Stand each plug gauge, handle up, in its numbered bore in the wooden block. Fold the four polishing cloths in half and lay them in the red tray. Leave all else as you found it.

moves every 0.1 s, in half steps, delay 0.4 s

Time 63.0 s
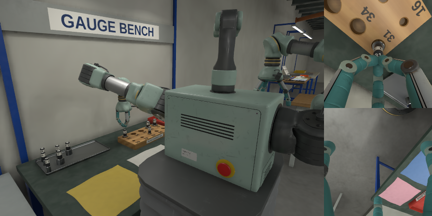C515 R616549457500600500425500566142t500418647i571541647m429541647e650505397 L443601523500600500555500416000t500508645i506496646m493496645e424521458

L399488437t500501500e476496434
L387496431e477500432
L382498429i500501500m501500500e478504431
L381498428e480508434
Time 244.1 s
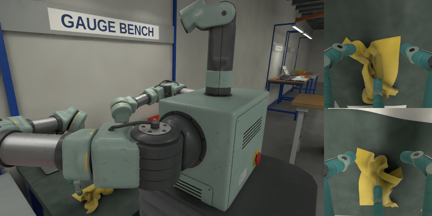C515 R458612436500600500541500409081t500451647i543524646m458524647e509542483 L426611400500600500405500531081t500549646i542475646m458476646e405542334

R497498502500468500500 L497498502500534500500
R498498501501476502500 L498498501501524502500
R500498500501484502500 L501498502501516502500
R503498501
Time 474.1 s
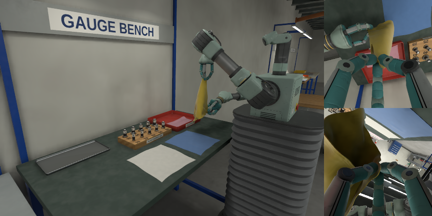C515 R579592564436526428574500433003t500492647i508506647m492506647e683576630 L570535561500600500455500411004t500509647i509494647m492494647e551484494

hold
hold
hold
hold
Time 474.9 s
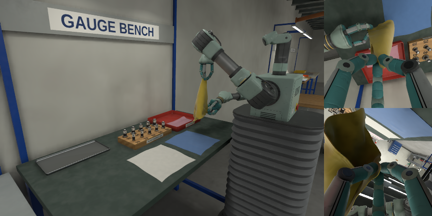C515 R579592564436526428574500433003t500492647i508506647m492506647e683576630 L570535561500600500455500411004t500509647i509494647m492494647e551484494

R511496505507500496500 L504502495
R515494509507500493500 L503502493
R519494514509500492500 L504504492
R523492516511500491500 L504506492
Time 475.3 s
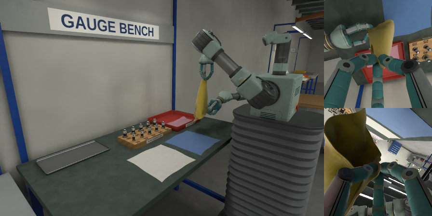C515 R579592564436526428574500433003t500492647i508506647m492506647e684576630 L570535561500600500455500411004t500509647i509494647m492494647e551484494

R527490518514500488500 L506508491
R530488521516500487500 L506510491500498500500
R533486524516500485500 L508510490
R535482525518500483500 L508512490
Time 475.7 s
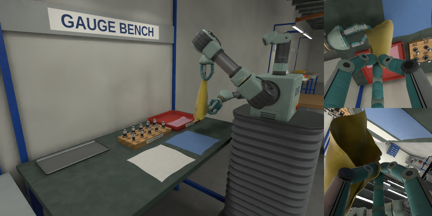C515 R581592566436531429574500433003t500492647i508506647m492506647e685573631 L570536561500600500455500411004t500509647i509494647m492494647e551484493

R536480526521500481500e517438511 L509512489502498499500
R539478527523500480500e515434509 L509514489
R540476529525500479500e517436508 L509514489
R541476530523500477500e516438506 L508516487500498500500
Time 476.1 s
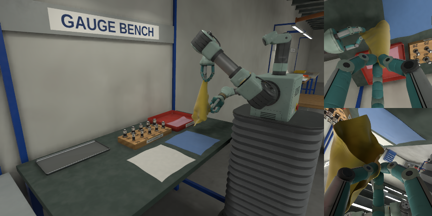C515 R586591570439540432574501433003t500492647i508506647m492506647e689566633 L571538560500600500455500411004t500509647i509494647m492494647e550485493

R544474531523500477500 L511518488
R544474531525500476500 L511518488500496500500
R544470531527500475500 L511518488
R541466530527500475500 L510518486
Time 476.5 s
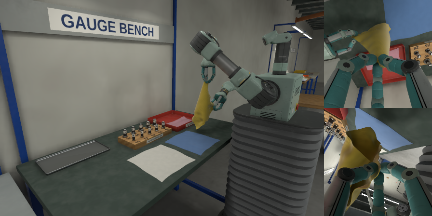C515 R592589575443554438574501433003t500492647i508506647m491506647e692556634 L573540559500600501456501410004t500509647i509494647m492494647e548486493

R540464529527500475500 L510518486500498500500
R538460525528500477500 L510518486500498500500
R538458521530500476500 L510518486
R535456520528500474500 L512518485500498500500
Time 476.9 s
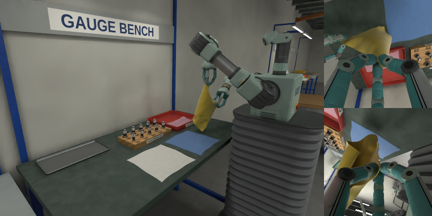C515 R599585581451568446574500433003t500492647i508506647m491506647e695546635 L574544558500600500457500410004t500509647i509494647m492494647e547487492

R533454517528500474500 L511518488500496500500
R529454515527500475500 L511518488
R527452511525500476500 L511518488
R523454509525500476500 L510516486500498500500
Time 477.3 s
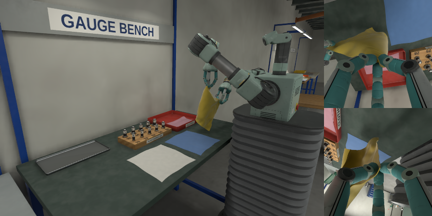C515 R606580586461582458574501433003t500492647i508506647m491506647e695537634 L576547556500600500458500409004t500509647i509494647m492494647e546489492

R520454506523500477500 L511516488
R518454502525500479500 L509514489
R516456502523500480500 L509514489500498500500
R513458498521500481500 L509512489
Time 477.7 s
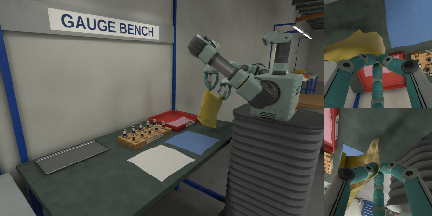C515 R611574589471591469574501433003t500492647i508506647m491506647e692527633 L577550555500600500460500408004t500509647i509494647m492494647e545490492

R511460498520500482500 L508512490
R509464496516500485500 L508512490502498499500
R507466496516500485500 L506510491
R506470494514500488500 L506508491
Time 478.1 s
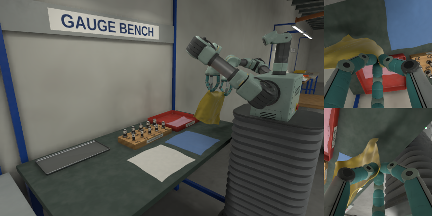C515 R615567591484597483574501433003t500492647i508506647m491506647e687518631 L579553553500600500461500408004t500509647i509494647m492494647e544491492

R504474495512500490500 L504506492
R504478495511500491500 L503506493
R504482495509500492500e486472485 L504504495
R502486496e488478489
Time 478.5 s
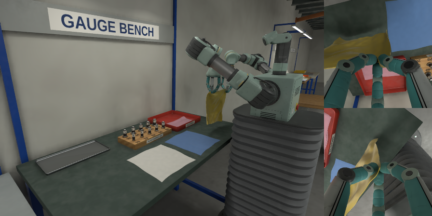C515 R617561592493599493574500433003t500492647i508506647m491506647e683510628 L580555552500600500462501408004t500509647i509494647m492494647e543492492

R501490494 L502500496
R502494496502500499500
hold
hold
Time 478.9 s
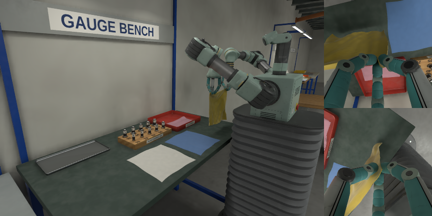C515 R617558591498600498574500433003t500492647i508506647m491506647e679504626 L581556552500600501462501408004t500509647i509494647m492494647e543493492

R501498497
hold
hold
hold
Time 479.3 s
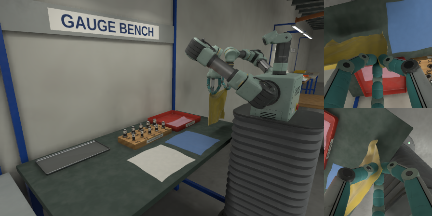C515 R617557591500600500574500433003t500492647i508506647m491506647e679502625 L581557551500600501462501408004t500509647i509494647m492494647e543493492

hold
hold
hold
hold
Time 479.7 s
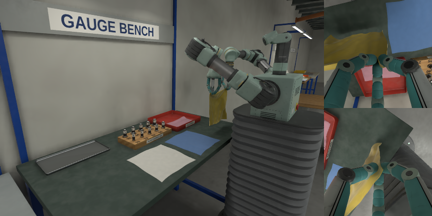C515 R617557591500600500574500433003t500492647i508506647m491506647e679502625 L581557551500600501462501408004t500509647i509494647m492494647e543493492

hold
hold
hold
hold
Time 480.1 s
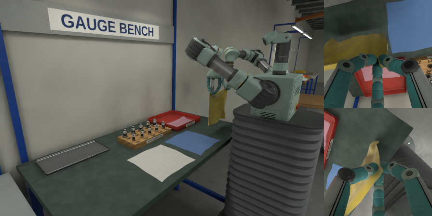C515 R617557591500600500574500433003t500492647i508506647m491506647e679502625 L581557551500600501462501408004t500509647i509494647m492494647e543493492

hold
hold
hold
hold
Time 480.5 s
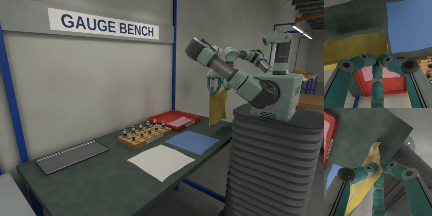C515 R617557591500600500574500433003t500492647i508506647m491506647e679502625 L581557551500600501462501408004t500509647i509494647m492494647e543493492

hold
hold
hold
hold
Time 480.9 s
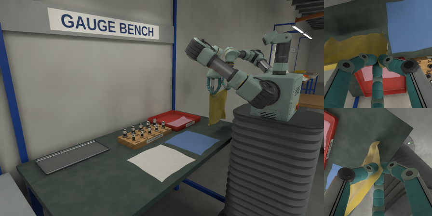C515 R617557591500600500574500433003t500492647i508506647m491506647e679502625 L581557551500600501462501408004t500509647i509494647m492494647e543493492

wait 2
R504498495 L504500495
R506498494 L506500494
R511500491499500498500 L509502489500502500500
R516502485 L515502486499506498500
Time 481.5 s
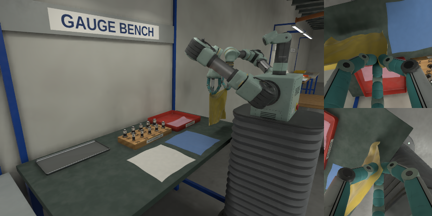C515 R617557591500600500574500433003t500492647i508506647m491506647e679502625 L581557551500600501462501408004t500509647i509494647m492494647e543493492

R523506480498500497500 L520504480498508497500
R528508474497500495500 L525506476498510497500
R532510472497500495500 L528508474495512496500
R535512470494500494500 L530510473497512495500
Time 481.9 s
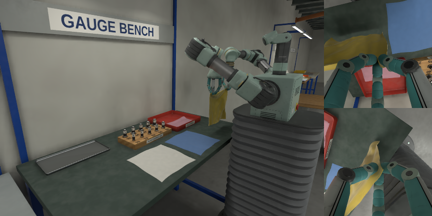C515 R618557591500600500574500433003t500492647i508506647m491506647e679503625 L582557551500600501462501408004t500509647i509494647m492494647e543493492

R538512470 L532510472497514495500
R540512469494500494500 L532510472497514495500
R540512469 L532510472497514495500
R538514468496500493500 L532510472497514495500
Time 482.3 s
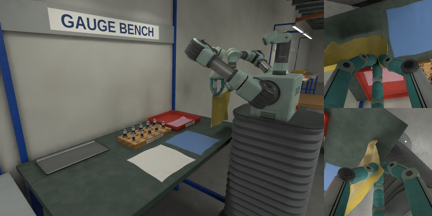C515 R622558588502600499574498433003t500492647i508506647m491506647e680503625 L585558548502600499457500410004t500509647i509494647m492494647e542494492

R535520470496500493500 L529510471497512495500
R530526473 L529510471497514495500
R518534483 L527514475497514495500
R506538494 L525520479498514497500
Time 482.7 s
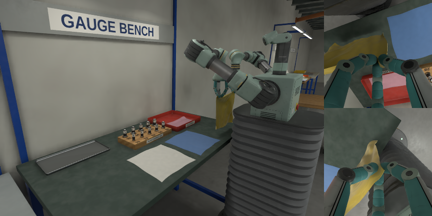C515 R628561583505600496574494433004t500492647i508506647m491507647e682505626 L590560544504600497450500413004t500509647i509494647m492494647e542495493

R489536509 L516530485498512497500
R477528520 L507538493499510498500
R467518529501500502500 L492538505
R463510531 L478530517501502502500
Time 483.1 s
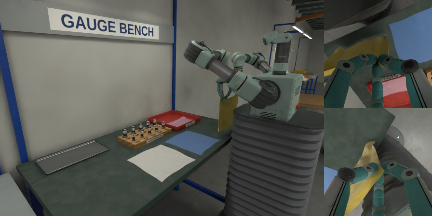C515 R633566579507600494574490433004t500492647i508506647m491507647e682508627 L595563539507600495443500418004t500509647i509494647m492494647e541496494

R462506532 L467520526
R463506531502500503500 L460512531502498503500
R462508532e487502499 L460510534502496503500
R463512531 L458510535
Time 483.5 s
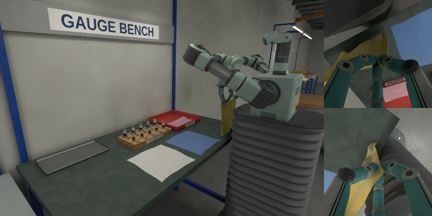C515 R630571582507600494574490433004t500492647i508506647m491507647e681511629 L596569539508599493439499421004t500509647i509493647m492494647e540500497

R463514531 L458512535502496503500
R463516531504500502500 L460512534501496502500
R465518530 L460516534502494503500
R465520530 L462518532
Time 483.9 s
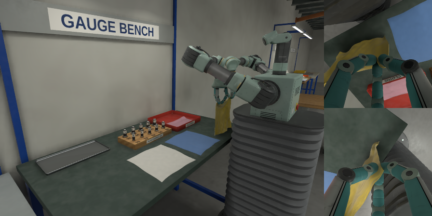C515 R623572588506600494574492433004t500492647i508506647m491507647e679512629 L590571545506600494440499420004t500509647i508493647m492494647e539502497

R467522529 L463520531502494503500
R467524529501500502500 L465522530e498512511
R467524529502500503500 L463524531504494502500
R467526529 L465526530504494502500
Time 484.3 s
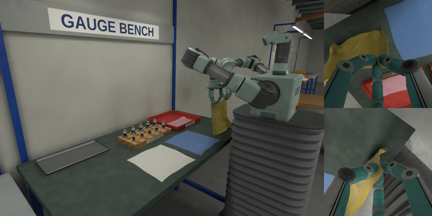C515 R618575593506600495574493433004t500492647i508506647m491507647e676513629 L584573550506600495442499419004t500509647i508493647m492494647e538504498

R469528525 L465528530502494503500
R469530525502500503500 L467528529501494502500
R470532524 L465530528501494502500
R472534523504500502500 L469532525501494502500
